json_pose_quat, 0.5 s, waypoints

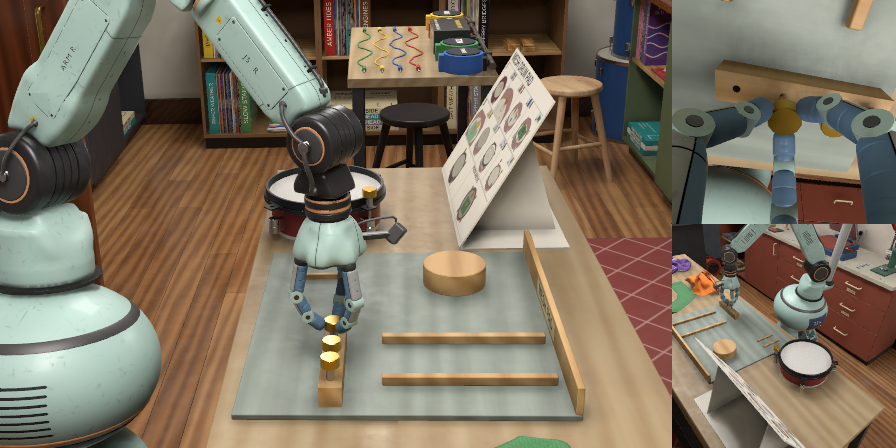R -195 -438 931, -1 -1 -100, -94 33 0, 20, tips 0 -18 146, 16 10 146, -15 9 146. Base. Camera -1341 -509 1538, 92 5 -38, 4 -100 -3
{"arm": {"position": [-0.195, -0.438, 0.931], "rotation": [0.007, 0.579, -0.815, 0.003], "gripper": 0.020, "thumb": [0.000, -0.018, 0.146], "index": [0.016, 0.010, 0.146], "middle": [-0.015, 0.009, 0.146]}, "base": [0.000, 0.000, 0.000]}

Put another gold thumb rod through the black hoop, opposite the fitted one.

{"arm": {"position": [-0.195, -0.438, 0.967], "rotation": [0.006, 0.579, -0.815, 0.003], "gripper": 0.005, "thumb": [0.000, -0.004, 0.140], "index": [-0.001, -0.001, 0.137], "middle": [0.003, -0.002, 0.136]}}
